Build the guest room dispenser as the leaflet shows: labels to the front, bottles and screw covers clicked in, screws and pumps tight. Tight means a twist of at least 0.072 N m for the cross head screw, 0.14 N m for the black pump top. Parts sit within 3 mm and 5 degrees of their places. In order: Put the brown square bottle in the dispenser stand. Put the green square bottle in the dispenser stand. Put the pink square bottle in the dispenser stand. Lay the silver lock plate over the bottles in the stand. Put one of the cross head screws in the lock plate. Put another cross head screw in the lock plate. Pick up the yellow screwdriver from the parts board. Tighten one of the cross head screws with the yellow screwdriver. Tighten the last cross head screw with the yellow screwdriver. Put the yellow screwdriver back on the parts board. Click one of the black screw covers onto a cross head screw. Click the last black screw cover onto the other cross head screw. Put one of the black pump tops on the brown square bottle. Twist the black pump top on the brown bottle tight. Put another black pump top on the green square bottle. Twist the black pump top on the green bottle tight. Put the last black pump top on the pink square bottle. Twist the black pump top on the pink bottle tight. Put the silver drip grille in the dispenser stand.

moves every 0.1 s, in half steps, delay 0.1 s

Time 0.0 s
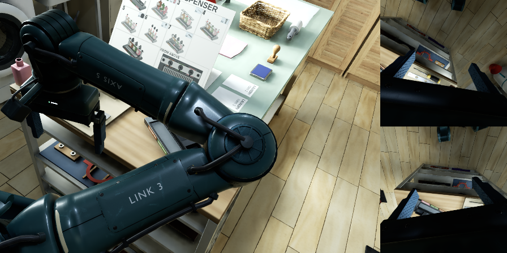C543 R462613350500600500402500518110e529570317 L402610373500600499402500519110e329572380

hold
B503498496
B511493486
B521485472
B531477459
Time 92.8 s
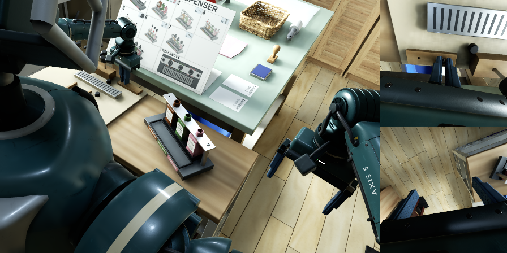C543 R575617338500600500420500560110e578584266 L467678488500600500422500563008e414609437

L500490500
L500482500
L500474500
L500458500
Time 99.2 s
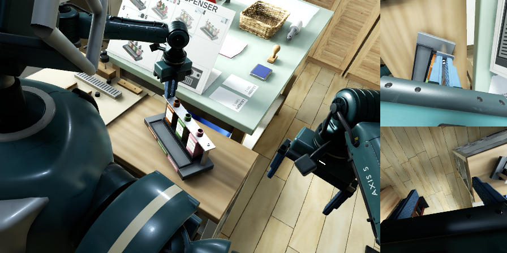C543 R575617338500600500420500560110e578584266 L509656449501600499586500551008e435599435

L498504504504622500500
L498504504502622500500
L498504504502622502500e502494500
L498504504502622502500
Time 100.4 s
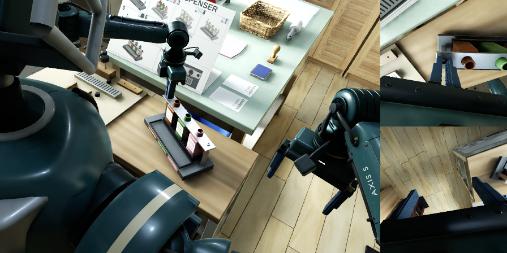C543 R575617338500600500420500560110e578584266 L509656449500600500534500406008e435598436

L500502502
hold
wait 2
L498494500
L498484500
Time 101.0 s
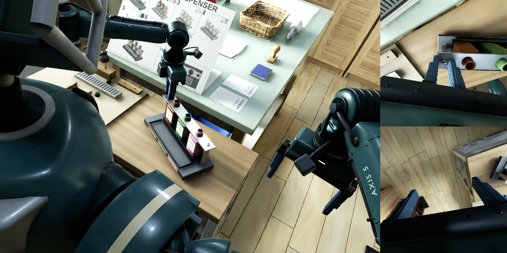C543 R575617338500600500420500560110e578584266 L509657449500600500535500406020e435598435

L500472500
L502468500e500480500
L502472500e500480500
L500480498
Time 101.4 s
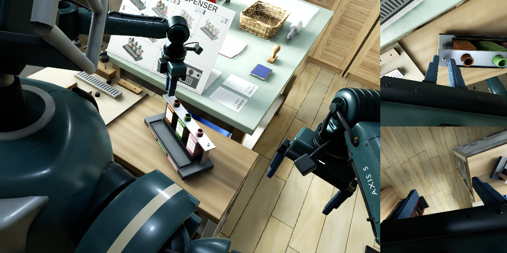C543 R575617338500600500420500560110e578584266 L509652449501600500535500406020e435596436

L500490498
hold
hold
hold
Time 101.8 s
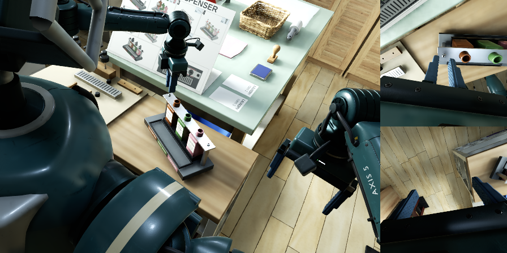C543 R575617338500600500420500560110e578583266 L509649449500600500535500406020e435594436

B500501505
B500503518
B499506537
B499508553
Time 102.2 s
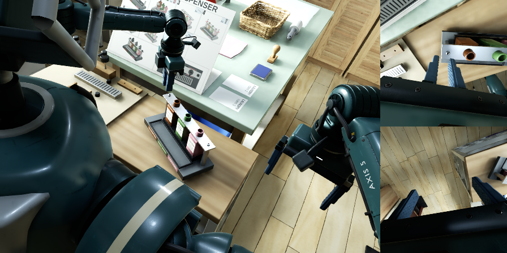C543 R573617344500600500417500556110e580583272 L502649452500600500540500408020e428594435

B498509562
B498509562
L500500500 B498509555
B499506540
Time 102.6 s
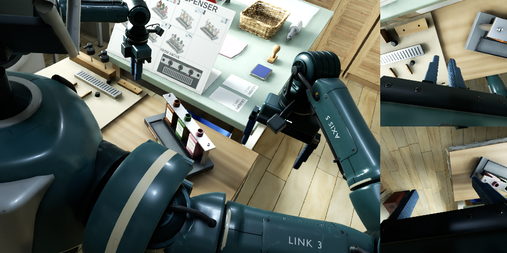C543 R563617364500600500409500542110e582583291 L477649460501600500553500415020e409594432

B500503522
hold
hold
hold
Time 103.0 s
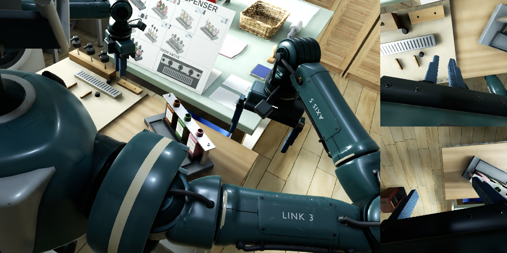C543 R560617371500600500407500537110e582583302 L467649462501600500558500419020e399594429

hold
hold
hold
L500494500
L498488499500496500530
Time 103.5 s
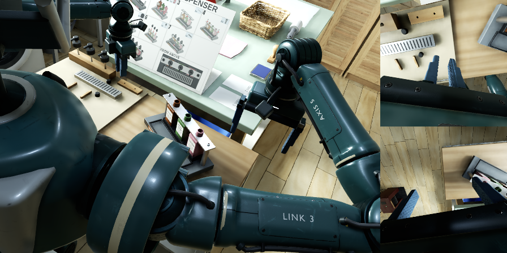C543 R560617371500600500407500537110e582583302 L468649462500600500558500419020e399594429

L497482497500486500500
L491484496500470500500
L486492492500450500500
L478502490498430499500
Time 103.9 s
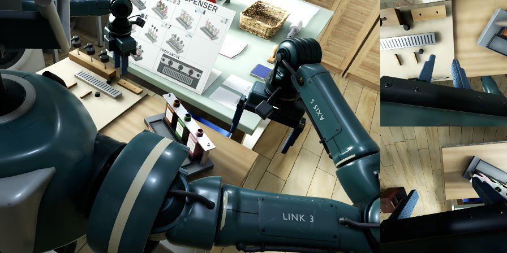C543 R560617371500600500407500537110e582583302 L467646461500600500566500425039e398593429

L474510489498418499500
L472514489498412499500e468504498
L472516489500408500500e469500498
L472514489500406500500
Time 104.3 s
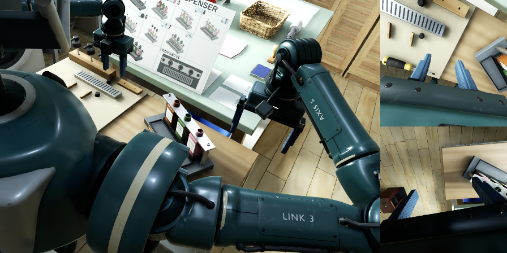C543 R560617371500600500407500537110e582584302 L461648459501600500598499480050e391594429

L472516487498406499500
L472516487498406499500
L472516487498406499500
L472514487498406499500
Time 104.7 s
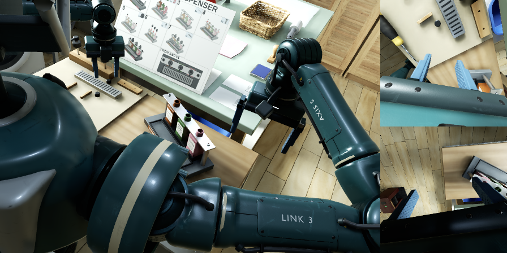C543 R560617371500600500407500537110e582584302 L456651456500600500593500537050e386596428

L472516489498408499500e469506492
L472516489498408499500e471504492
L472516487500406500500e475504493
L472518487498406499500e475506493
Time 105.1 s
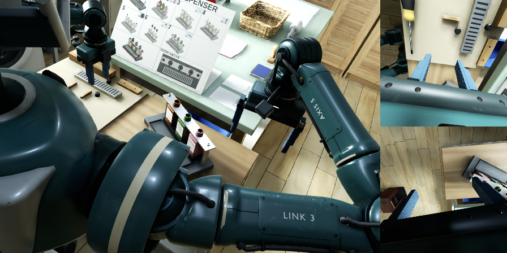C543 R560617371500600500407500537110e582583302 L450654454501600500550499587050e380597427

L474514489498406499500
L472516489498408499500
L471516486498406499500
L472516487498406499500
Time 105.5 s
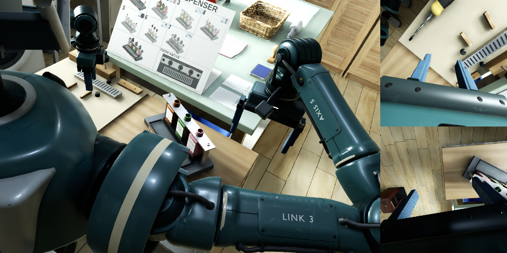C543 R560617371500600500407500537110e582584302 L444657451500600500485500599050e374599425

L472516487500406500500
L472516487500408500500
L472516487498408499500e474506487
L472516489498408499500e472504487
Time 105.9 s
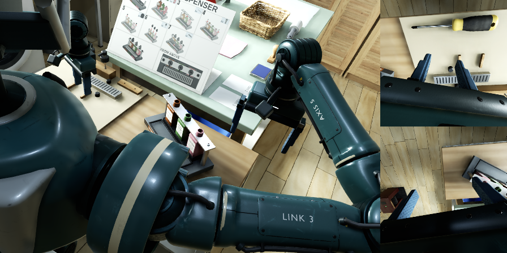C543 R560617371500600500407500537110e582584302 L439661448500600500427500568050e368601422

L472516489498406499500e472502487
L474516487498408499500
L472514487498406499500
L472516487500408500500
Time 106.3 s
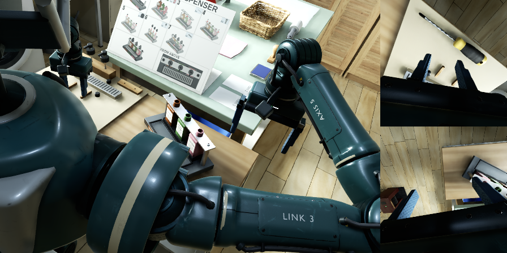C543 R560617371500600500407500537110e582583302 L432664445500600500400500500050e361603419

L472516489500406500500
L474516489500410500500
L476514490498416499500e477500486
L478512490499426498500e477496486
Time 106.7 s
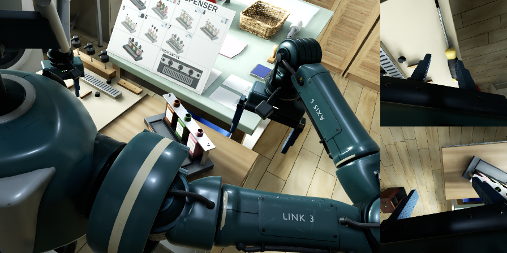C543 R560617371500600500407500537110e582583302 L427667443500600500416500446050e358604416

L484508492501446498500
L489506495500466500500
L496502499500484500500
hold
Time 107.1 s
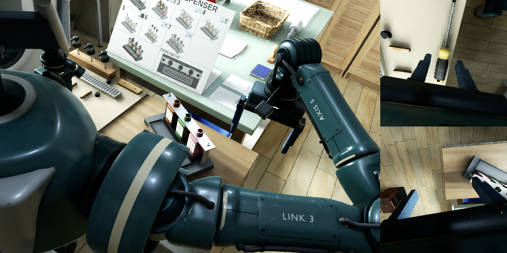C543 R560617371500600500407500537110e582583302 L424669441500600500445500417050e354604414

hold
L501504498499500502500
L501510498
L500520500500498500500
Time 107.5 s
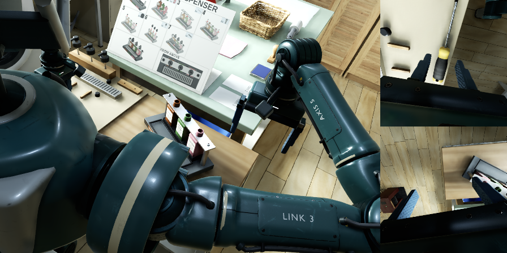C543 R560617371500600500407500537110e582583302 L423669441500600500447500415050e354604414

L500528500500496500490
L500532500
L500532500
L500530500
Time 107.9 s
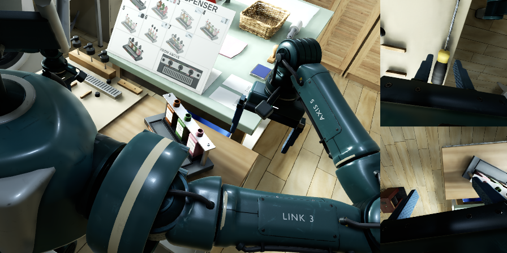C543 R560617371500600500407500537110e582583302 L423674441499600500449500414040e355606414

L498526499
L498520499
L500512500
hold
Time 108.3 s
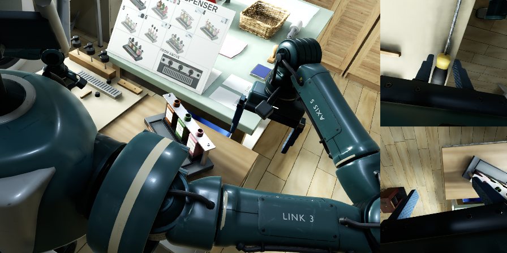C543 R560617371500600500407500537110e582583302 L423680441500600500449500414040e355609414

hold
L500500500500500500460
hold
hold
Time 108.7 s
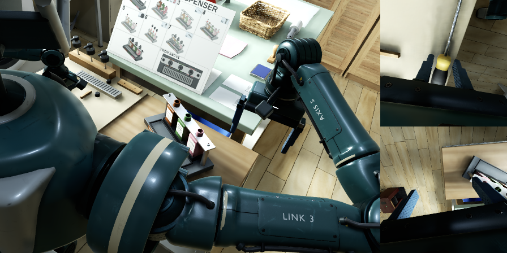C543 R560617371500600500407500537110e582583302 L423681441500600500449500414035e355609414

hold
hold
hold
L500494500
L502486501500502500500
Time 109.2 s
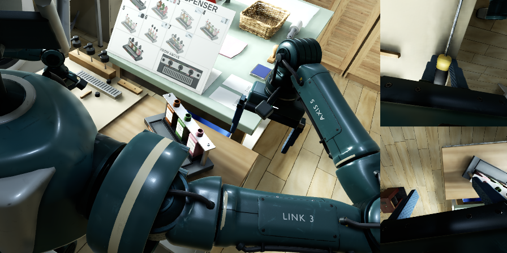C543 R560617371500600500407500537110e582583302 L423681441500600500449500414026e355609414

L508476500501510502500
L517470498505522505500
L532466496510538509500
L543466495513554512500
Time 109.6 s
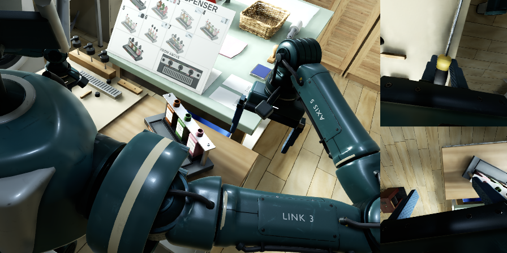C543 R560617371500600500407500537110e582583302 L426676441497600502440500420026e357607415

L552468497517564515500e548484531
R499500502 L559470497519570513500
R494502509498504501500 L563470498520572511500
R483504518493510502460 L565470496523574508500
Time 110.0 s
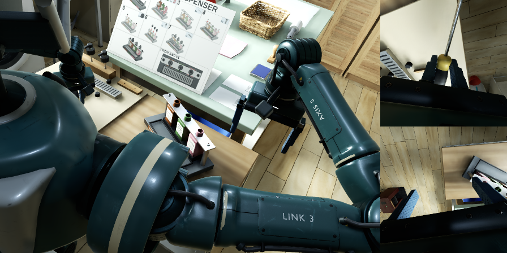C543 R560617371500600500407500537110e582584302 L437669440493598517410501456026e366605421

R466506537488518507460 L565468496524574504500
R453508554483526510460 L567468495524574502500
R436510570480534513460 L570470493523574498500e522482510
R428514578478538515466 L570470493524572496500e514480508
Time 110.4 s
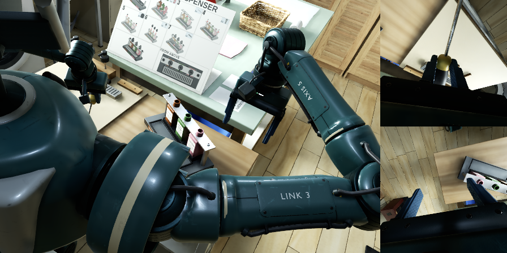C543 R552619380494599490414500551086e582581314 L451663439504594535400501509026e373603424

R423514583477540519500 L570468491523574491500e505482503
R424512586478540521500 L571468489521574489500
R424512588482542522500 L571468489520572487500
R421512589481542524500e461506587 L571466488519574484500
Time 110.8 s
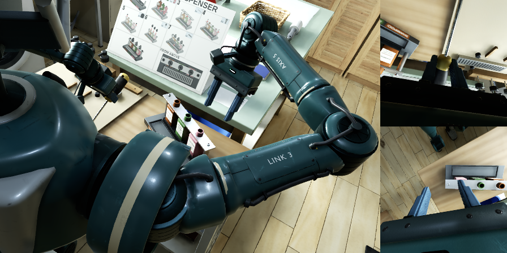C543 R536622397476595478432500574056e577579336 L466656438530586541419501558026e375600425

R421512589483542525500 L572466486515574481500
R421510591487542526500 L570466483513572481500
R420512593489542528500 L565470482509566480500
R425510592491540529500 L553474485507556481500
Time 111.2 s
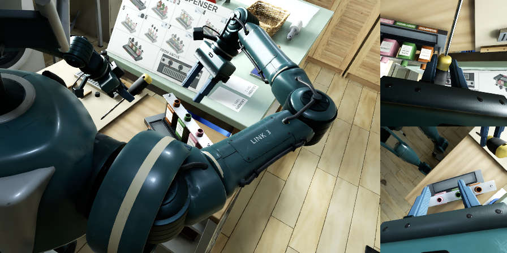C543 R519624416454586478457500590056e568581354 L481650435558577526459500591026e374598425

R433508584493536525500 L538480489504542486500
R442506572496532522500 L524486494503526490500e510488503
R460504552498524516500 L513494497502512494500
R475502533499516512500 L504498499501504498500
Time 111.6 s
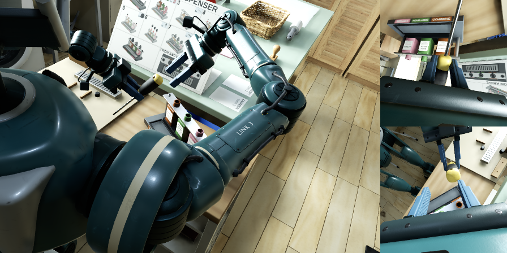C543 R505626432436576487481501598056e559587365 L488646433570571511484500599026e375596425

R490502516
R497500505
hold
hold
hold
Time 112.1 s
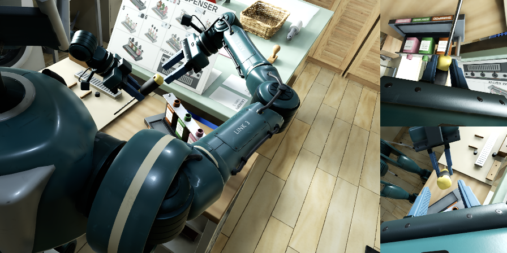C543 R503626435432573490485500599056e557589367 L488646433570571510485500599026e375596426

hold
R502500501
hold
hold
R501500498
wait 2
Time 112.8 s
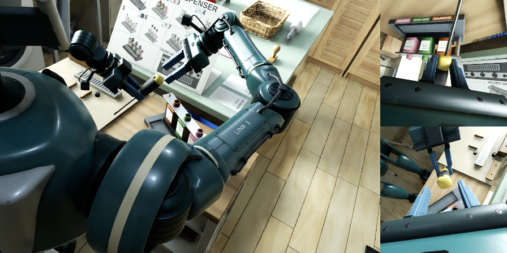C543 R503626434433573490485500599056e557589367 L488646433570571510485500599026e375596425

R498504501
R494510500500500500486
R487520501
R482528499
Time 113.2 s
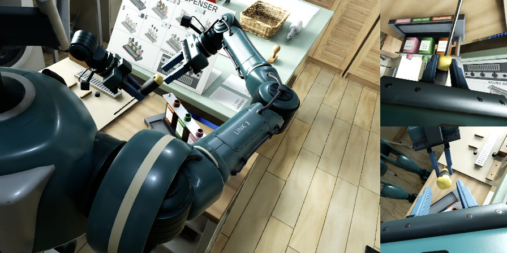C543 R502629435433573490485500599042e557590367 L488646433570571510485500599026e375596425

R474534497
R470538496
R466538497
R466536495
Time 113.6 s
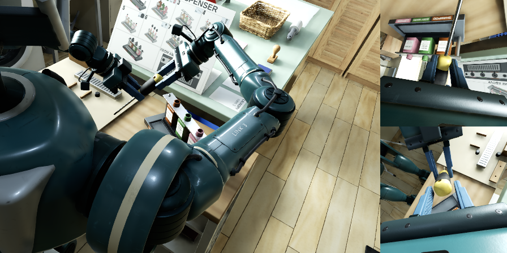C543 R497635434433573490485500599042e557592367 L488646433570571510485500599026e375596425

R474528497
R484520498
R492510498
hold
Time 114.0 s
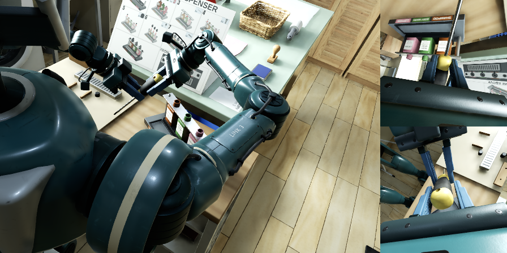C543 R492640433433573490485500599042e555595368 L488646433570571510485500599026e375596425

hold
R500500500500502500460
R500500500500502500460
R500500500500500500463
hold
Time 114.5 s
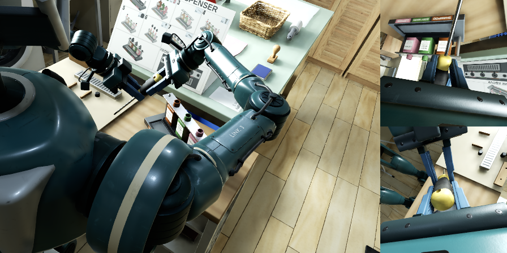C543 R492641433432573490486500599033e556596368 L488646433570571510485500599026e375596425

hold
hold
L501500498500502500519
hold
hold
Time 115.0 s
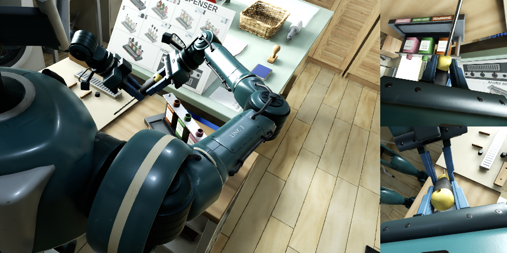C543 R492641433432573490486500599033e556596368 L488646433570571510485500599031e375596426

hold
hold
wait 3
L494492500
L486484498
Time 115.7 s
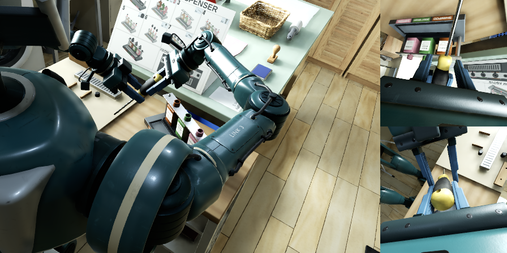C543 R492641433433573490486500599033e556596368 L488646432570571510486500599045e375596426

L474470495
L464460495
R506494493501494496500 L453452496
R514490487502486492500 L447452499
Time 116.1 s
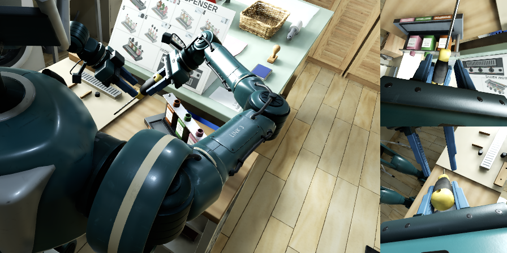C543 R492641433433573490485500599033e556596368 L482639432570571510486500599045e370593424

R527482476503472488500 L445458504
R540476465506462485500 L450470508
R553466456509450480500 L461486508
R560462452512444476500 L473494508
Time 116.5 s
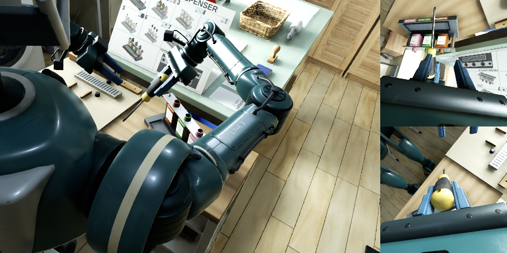C543 R499636428443580479464499593033e556592368 L471632433570571510486501599045e359590418

R563460450514442477500 L486498505
R563462450516440477500
R564460453518440480500
R563460454520440480500e526458465
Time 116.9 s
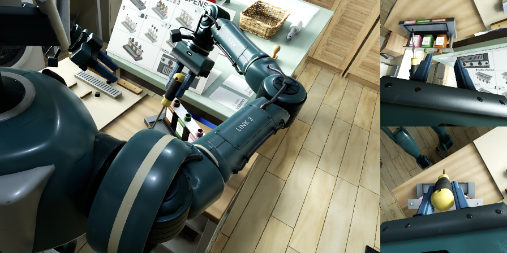C543 R512628418469590470429499570033e558584365 L469631433570571510486501599045e356590416

R563460456523440483500e532460455
R561460456524440486500e534456447
R559462457525440490500e536458439
R558466459524442494500e538472433
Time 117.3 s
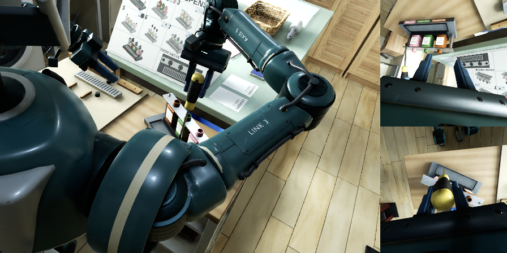C543 R525620409491597477406499534033e565575357 L469631433570571510486501599045e356590416

R558472461526442496500e541492428
R553478464525446498500e539506430
R542488472521454499500e530506440
R531498477515464500500
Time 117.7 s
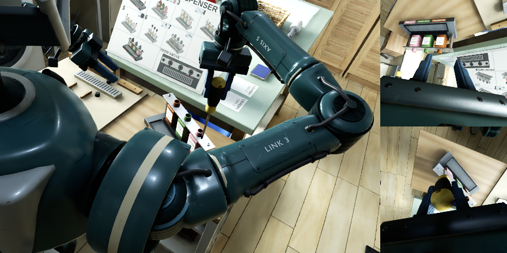C543 R537614400499600495401499490033e575573339 L469631433570571510486501599045e356590416

R518504486508478500500
R510506494504490499500
R504504499502496501500
hold
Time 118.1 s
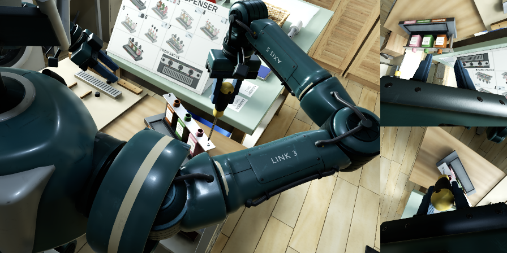C543 R540615399500600500402500479033e577574334 L469631433570571510486501599045e356590416

hold
hold
R500504500 Le498510499
R501508502
R505512505
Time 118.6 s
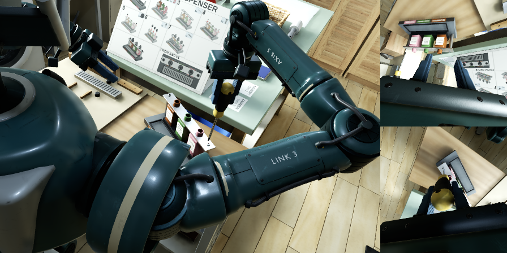C543 R540615398500600500402500479033e577575334 L469631433570570510486500599045e356590416

R505514505
R503518503
R502516501 L500502500
R500512500
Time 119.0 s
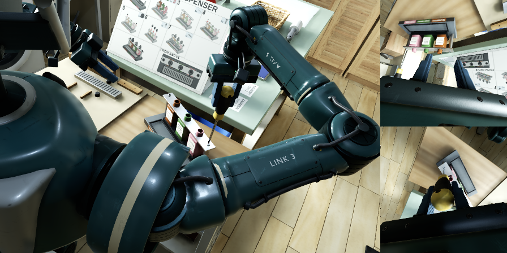C543 R541618399500600500402500479033e577576334 L469631433570571510486501599045e356591416

R500516500
hold
hold
R500512500500548500500
R500510500498598499500
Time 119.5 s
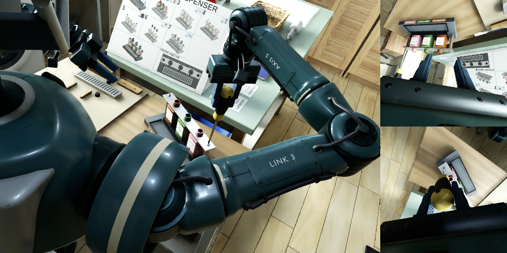C543 R541618399500600500402500479033e577577334 L469631433570570510486500599045e356591416

R501508498500620500500
R501508498500622500500e500490492
R501510498499624502500e500490492
R498510499499624502500e499490496
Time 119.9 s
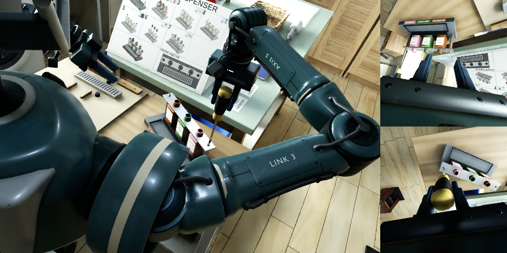C543 R541618399500600500421500561033e577575333 L469631433570571510486501599045e356591416

R498510499500622500500e499492498
R498510501500624500500e499492498
R498510501499626502500e499494498
R498510501499624502500e499492498
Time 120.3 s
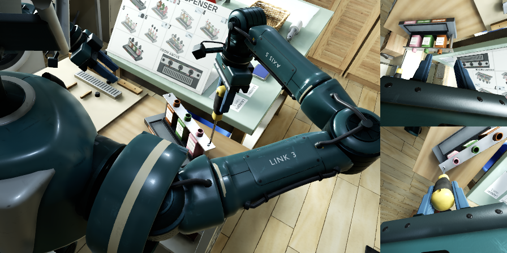C543 R540618399500600500496500600033e576572333 L469631433570571510486501599045e356591416

R498510501499624502500e499492498
R498510501499622502500e499492498
R498510501499624502500e499492498
R497510503499624502500e498492499
